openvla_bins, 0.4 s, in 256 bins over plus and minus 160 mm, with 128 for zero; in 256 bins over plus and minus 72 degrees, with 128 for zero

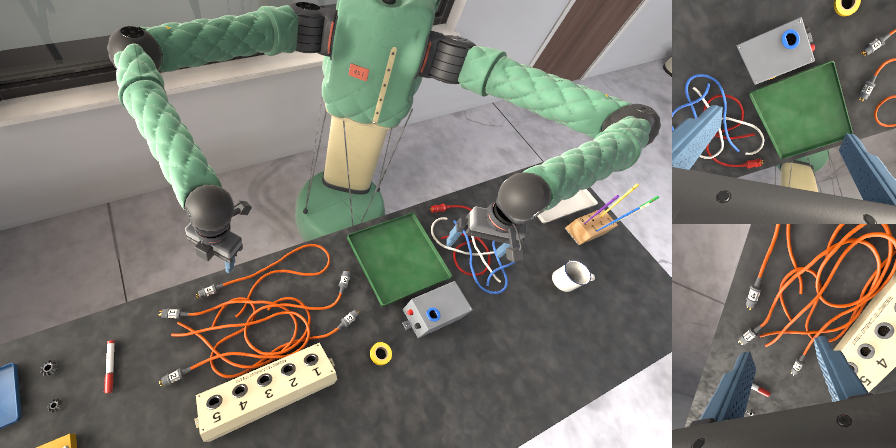R -278 86 877, -19 56 81, 88 46 -11, 56. L 328 52 876, -11 50 86, -98 -21 0, 110. Camera 1986, 11 -50 -86

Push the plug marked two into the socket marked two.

85 211 133 119 134 148 130 128 128 128 128 128 128 255
